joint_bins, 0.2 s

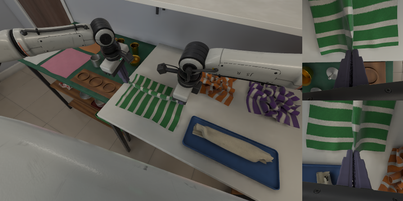R joints 89 11 -101 92 -104 80 2, 479 -4 882, 21 -3 -98, 96 -15 21, 3. L joints 79 55 -88 100 75 -75 -52, 521 276 882, 21 -3 -98, -97 15 -21, 2. Torso joints 375. Base. Head 18 55. Camera 139 22 1333, 55 18 -82, 31 -95 0

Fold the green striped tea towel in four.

121 128 127 129 132 127 129 0 123 128 125 129 131 123 128 0 128 128 128 128 128 128
